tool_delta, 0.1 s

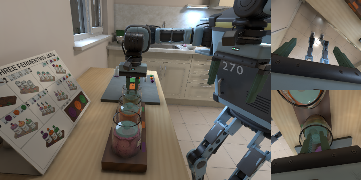R -2 272 590, -1 100 -1, -100 -1 2, 23. L 267 152 376, 0 100 0, -37 0 93, 110. Base. Camera 396, 2 41 91, 100 -5 0

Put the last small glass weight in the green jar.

R500500502500500500513 L500500500
